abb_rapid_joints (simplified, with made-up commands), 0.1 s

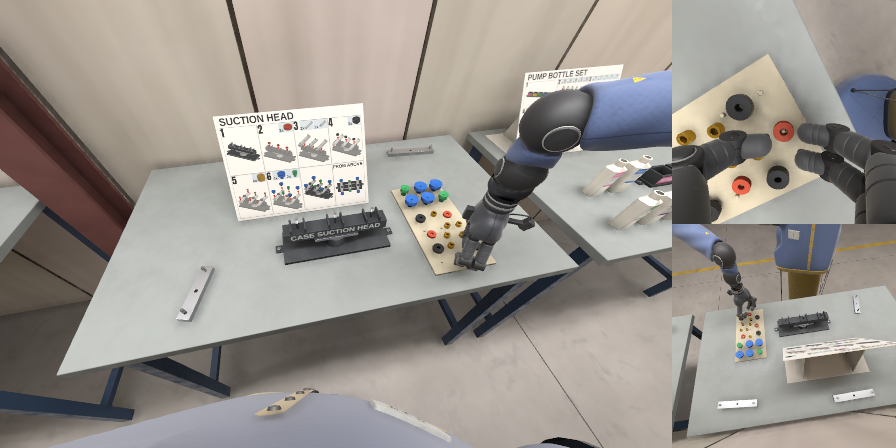R joints 121 49 -126 135 -68 6 4, 547 -267 37, 0 -1 -100, -97 22 -1, 23, tips 0 -24 158, 15 22 160, -15 22 160. Torso joints 613. Base. Camera 132 6 576, 65 11 -75, 16 -99 0
MoveAbsJ [121.2,49.1,-126.1,135.1,-68.5,5.6,3.6], v10, fine, tool0;
g_MoveTo 23.5;
Set_thumb [0.0,-23.6,158.2];
Set_index [15.2,22.3,159.9];
Set_middle [-15.2,22.3,159.9];
Set_torso [613.5];
Set_base [0.0,0.0,0.0];

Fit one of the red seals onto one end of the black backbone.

MoveAbsJ [120.0,49.1,-126.4,134.6,-68.1,4.5,3.1], v60, fine, tool0;
g_MoveTo 23.7;
Set_thumb [0.0,-23.7,158.0];
Set_index [15.2,22.5,159.6];
Set_middle [-15.2,22.6,159.6];
